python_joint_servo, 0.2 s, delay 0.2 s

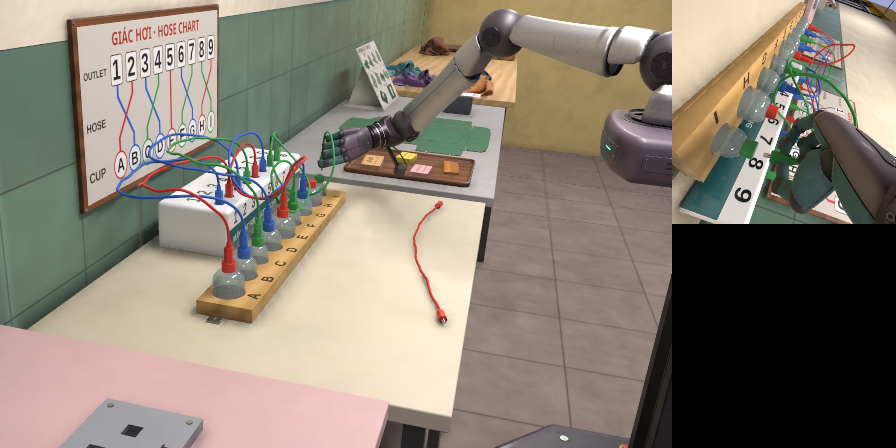R joints 29 88 -7 48 -80 -68 -28, 760 -202 112, 93 -1 -36, 3 100 5, 2, tips 17 34 107, 21 56 108, 7 45 62, -11 44 55, -22 43 50. Torso joints 794. Base. Camera 368 1385 566, 19 -92 -35, -97 -23 6
arm.servo_j([0.503, 1.530, -0.117, 0.835, -1.391, -1.187, -0.487])
arm.gripper.move(0.002)
arm.move_thumb(0.017, 0.034, 0.107)
arm.move_index(0.021, 0.056, 0.108)
arm.move_middle(0.007, 0.045, 0.062)
arm.move_ring(-0.011, 0.044, 0.055)
arm.move_little(-0.022, 0.043, 0.050)
torso.move(0.794)
base.move(0.000, 0.000, 0.000)

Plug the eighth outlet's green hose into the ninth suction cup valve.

arm.servo_j([0.515, 1.555, -0.093, 0.808, -1.368, -1.189, -0.370])
arm.gripper.move(0.000)
arm.move_thumb(0.018, 0.044, 0.101)
arm.move_index(0.021, 0.045, 0.102)
